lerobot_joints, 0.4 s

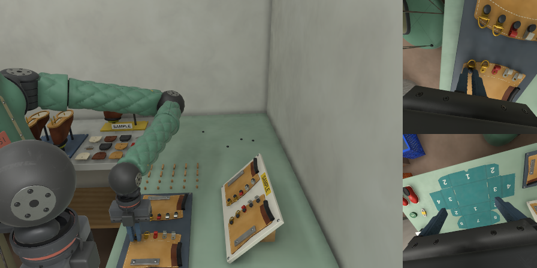R joints 6 105 1 122 106 -87 31, 548 -541 323, 0 0 -100, 0 100 0, 110. L joints 75 22 -96 124 71 -88 13, 498 -88 31, 0 0 -100, 100 1 0, 11. Torso joints 636. Base. Camera 734 -809 707, -3 90 -43, 100 1 -4
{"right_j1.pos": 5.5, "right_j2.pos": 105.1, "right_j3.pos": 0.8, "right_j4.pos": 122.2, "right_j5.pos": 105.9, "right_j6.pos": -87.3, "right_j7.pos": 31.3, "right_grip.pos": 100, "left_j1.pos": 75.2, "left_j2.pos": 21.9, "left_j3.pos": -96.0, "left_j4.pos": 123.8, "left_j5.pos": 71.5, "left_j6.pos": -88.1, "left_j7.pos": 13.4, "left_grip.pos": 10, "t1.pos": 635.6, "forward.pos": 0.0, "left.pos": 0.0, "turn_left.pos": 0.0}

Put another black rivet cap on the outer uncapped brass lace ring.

{"right_j1.pos": 5.5, "right_j2.pos": 105.1, "right_j3.pos": 0.8, "right_j4.pos": 122.2, "right_j5.pos": 105.9, "right_j6.pos": -87.3, "right_j7.pos": 31.3, "right_grip.pos": 100, "left_j1.pos": 75.3, "left_j2.pos": 21.9, "left_j3.pos": -96.0, "left_j4.pos": 123.8, "left_j5.pos": 71.6, "left_j6.pos": -88.2, "left_j7.pos": 13.4, "left_grip.pos": 23, "t1.pos": 635.7, "forward.pos": 0.0, "left.pos": 0.0, "turn_left.pos": 0.0}
